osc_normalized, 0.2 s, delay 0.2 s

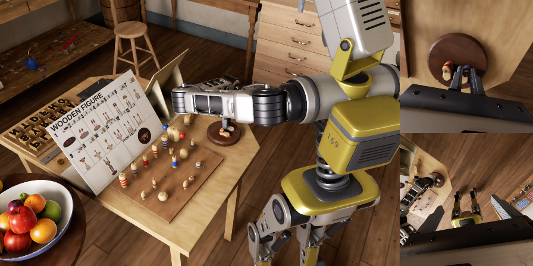R 393 -94 546, 0 0 -100, 0 -100 0, 110. L 440 178 44, 0 0 -100, 68 -73 0, 17. Base. Camera -551 577 983, 70 -20 -68, -27 -96 0

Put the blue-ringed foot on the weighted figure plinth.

[0.000, 0.000, 0.000, 0.000, 0.000, 0.000, -1.00, 0.001, -0.002, -0.002, 0.000, 0.000, 0.000, 0.47, 0.000, 0.000, 0.000]
